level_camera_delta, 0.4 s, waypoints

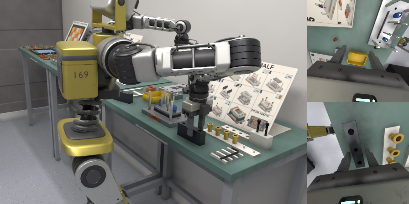R 173 446 1016, 0 100 0, 78 0 62, 44. L 137 312 1391, 0 100 0, -81 0 -58, 68. Base. Camera 488, 1 32 95, 100 -4 0

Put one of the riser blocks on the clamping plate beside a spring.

R500505500 L500500500500500500500 B500500500
